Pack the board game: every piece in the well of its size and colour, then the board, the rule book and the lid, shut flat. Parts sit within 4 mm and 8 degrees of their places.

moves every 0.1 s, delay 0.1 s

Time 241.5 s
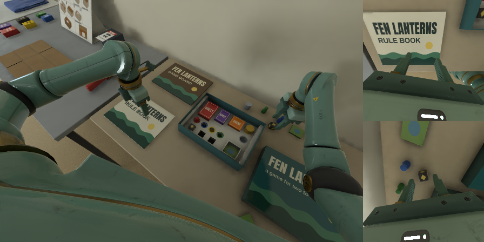C558 R604633333498600500483499401046e587588264 L464611337500600500562500422060e398568310

R500513500500499499460
R500508500500500499460
R500503500500500500468
hold
hold
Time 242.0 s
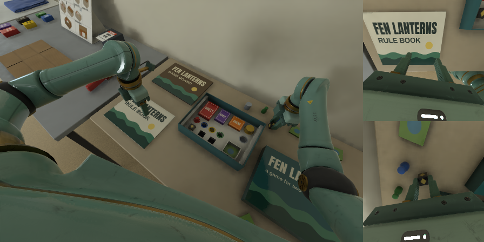C558 R604638333499600499485499401024e585589265 L464611337500600500562500422060e398568310

R499489499
R496475498
R487459498500502500500
R474451496500505500500
R457461494500508500500
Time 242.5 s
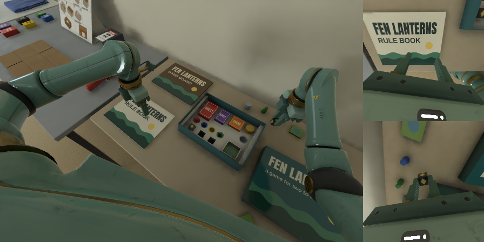C558 R600626333499600500483500402024e588588264 L464611337500600500562500422060e398568310

R443479492499510501500
R435497491499512501500
R433507491500512501500
R432512491500512501500
R434512492500512501500
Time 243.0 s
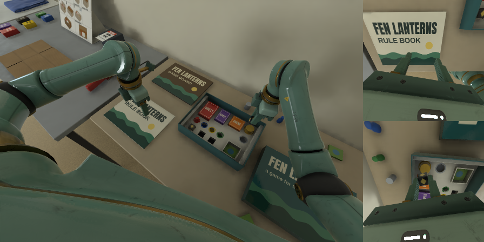C558 R570620329499600500464500407024e584591263 L464611337500600500562500422060e398568310

R434513492500512501500e462512499
R435513491500512500500e459510497
R435512491500511500500e457508497
R438511492500511501500e459505497
R450509493500509501500e469502497
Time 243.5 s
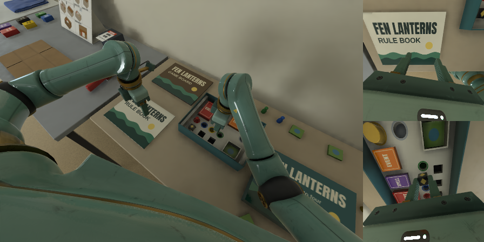C558 R536627324499600499445499416024e563597262 L464611337500600500562500422060e398568310

R465506495500506501500e479500498
R482504497501503500500e490500499
R494501499e497501499
hold
hold
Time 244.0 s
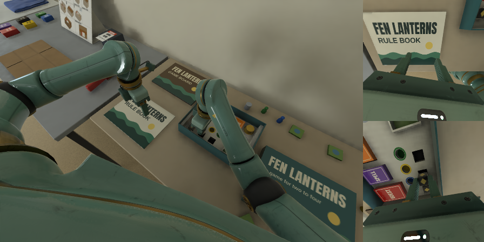C558 R523630323499600500439499421024e553598261 L464611337500600500562500422060e398568310

hold
Re505498502
Re509497504
R500500500e510498504
R500504499499500501500e505500501
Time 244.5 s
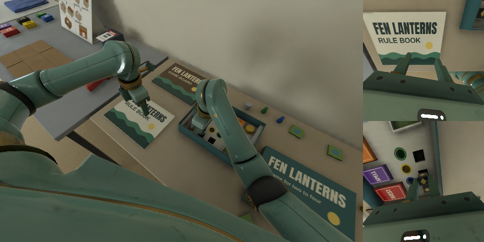C558 R523630323499600500439500421024e555597262 L464612337500600500562500422060e398568310

R501508498
R501509498
R500509499
R500510500
R500511500
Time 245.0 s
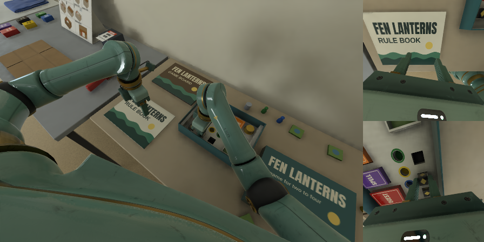C558 R524634322499600499439498421024e555598261 L464611337500600500562500422060e398568310

R500507499
R500502499500500500500
hold
hold
R500499500500500500510
R500499500500500500508
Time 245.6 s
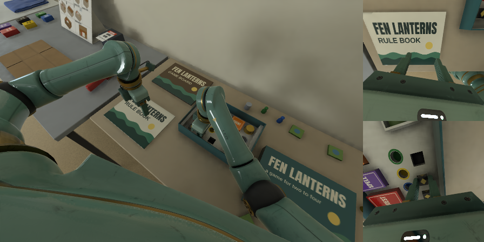C558 R524636322499600499439498421024e553599259 L464611337500600500562500422060e398568310

hold
hold
R500497500
R501487500
R507476501500500500511
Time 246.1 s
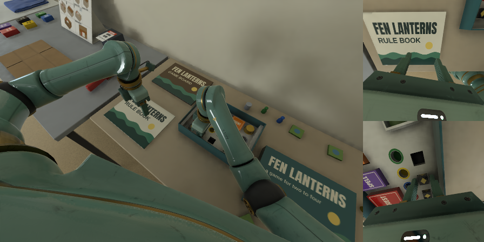C558 R524635322499600499439498421032e554599259 L464611337500600500562500422060e398568310

R522468504
R539467507500501500500
R554478510499502500500
R562491511499502500500
R565498512499502500500
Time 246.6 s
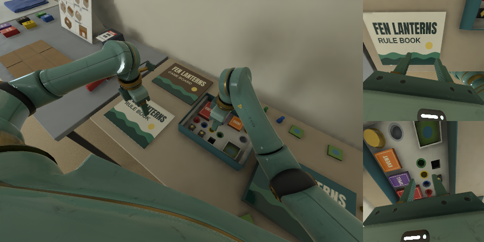C558 R541622326499600499437498422043e569593266 L464611337500600500562500422060e398568310

R564499512500502500500
R565499512500502500500
R565499512
R565499512500502499500
R563499512
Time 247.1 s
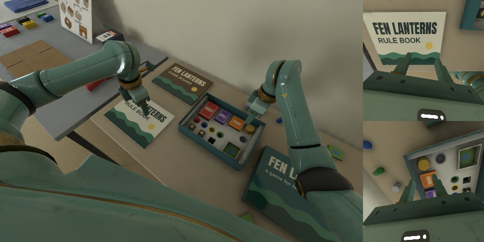C558 R575622333498600498435497424043e583589265 L464611337500600500562500422060e398568310

R564499512501502499500
R564499512501502499500e505483512
R565501512500502499500e500479518
R557507510500502499500e499475520
R537516507e499482514
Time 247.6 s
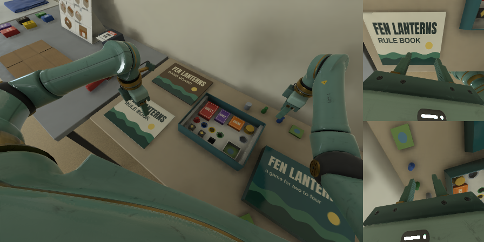C558 R608623339497600498432497426043e589580271 L464611337500600500562500422060e398568310

R517519504
R505513501
hold
R500501500
hold
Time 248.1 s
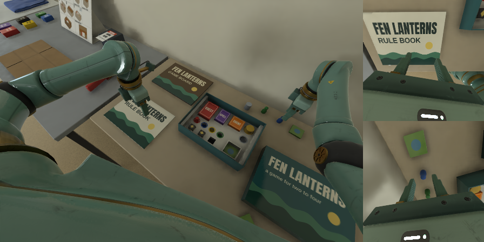C558 R615629340498600499432498427043e588575275 L464611337500600500562500422060e398568310

hold
R499506500
R499513501e493500503
R499517501e492499504
R499517500e495498503
